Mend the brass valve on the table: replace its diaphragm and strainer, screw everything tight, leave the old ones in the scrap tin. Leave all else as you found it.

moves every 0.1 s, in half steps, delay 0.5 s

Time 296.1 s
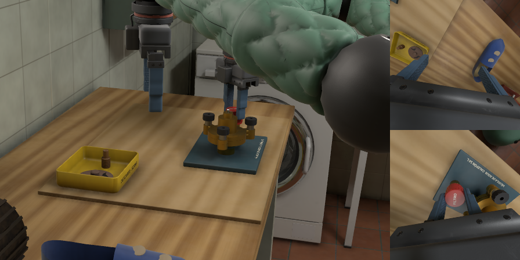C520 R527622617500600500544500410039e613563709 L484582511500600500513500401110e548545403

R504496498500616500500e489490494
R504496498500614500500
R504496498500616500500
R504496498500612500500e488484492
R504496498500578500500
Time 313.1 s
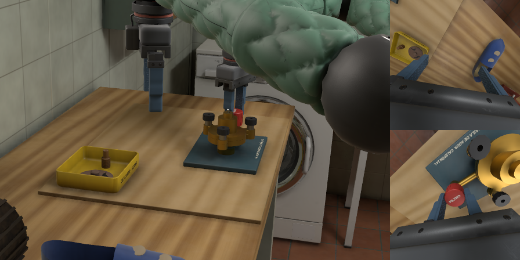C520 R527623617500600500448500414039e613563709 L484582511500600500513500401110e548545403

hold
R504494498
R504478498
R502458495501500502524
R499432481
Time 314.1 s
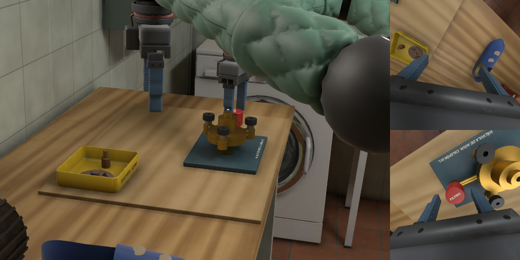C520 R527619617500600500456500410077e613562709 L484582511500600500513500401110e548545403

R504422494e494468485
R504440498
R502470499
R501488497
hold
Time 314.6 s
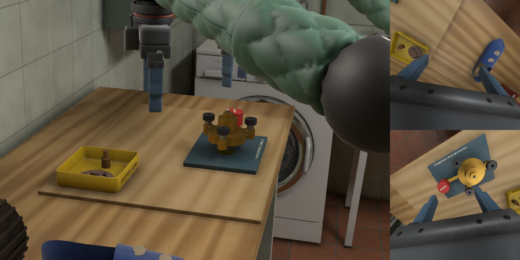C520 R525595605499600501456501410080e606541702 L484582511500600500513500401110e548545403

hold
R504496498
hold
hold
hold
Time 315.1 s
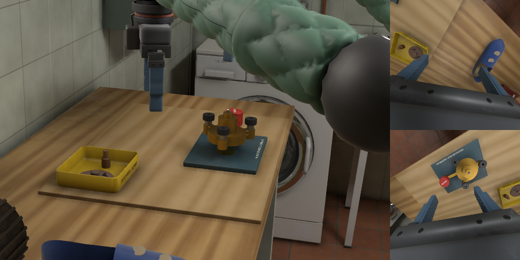C520 R525583604500600500456500410080e607536700 L484582511500600500513500401110e548545404

hold
hold
hold
hold
hold
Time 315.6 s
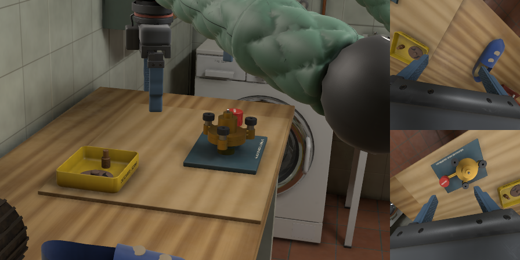C520 R525583604500600500456500410080e607536700 L484582511500600500513500401110e548545404

hold
hold
hold
hold
hold
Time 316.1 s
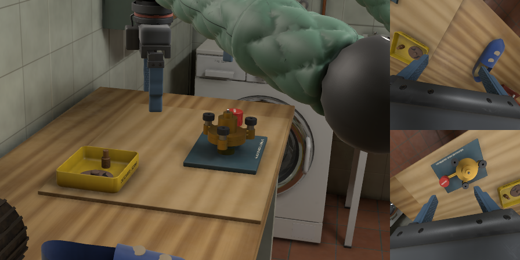C520 R525583604500600500456500410080e607536700 L484582511500600500513500401110e548545404

done
